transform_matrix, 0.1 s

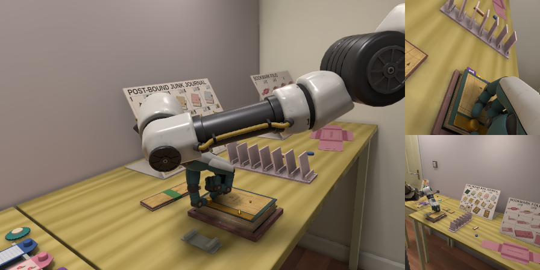R 492 -335 813, 0 0 -100, -80 -60 0, 9, tips 10 30 107, 19 63 108, 6 44 63, -10 42 56, -22 41 52. Base. Camera 541 181 1092, -8 -97 -25, -99 10 -5
matrix: 0.596 -0.803 -0.002 0.492 -0.803 -0.596 0.001 -0.335 -0.002 0.001 -1.000 0.813; gripper: 0.009; thumb: 0.010 0.030 0.107; index: 0.019 0.063 0.108; middle: 0.006 0.044 0.063; ring: -0.010 0.042 0.056; little: -0.022 0.041 0.052
base: 0.000 0.000 0.000

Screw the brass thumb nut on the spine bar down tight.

matrix: 0.708 -0.706 -0.003 0.491 -0.706 -0.708 0.002 -0.334 -0.004 0.001 -1.000 0.813; gripper: 0.015; thumb: 0.016 0.027 0.106; index: 0.018 0.067 0.107; middle: 0.006 0.044 0.069; ring: -0.010 0.040 0.062; little: -0.022 0.040 0.055
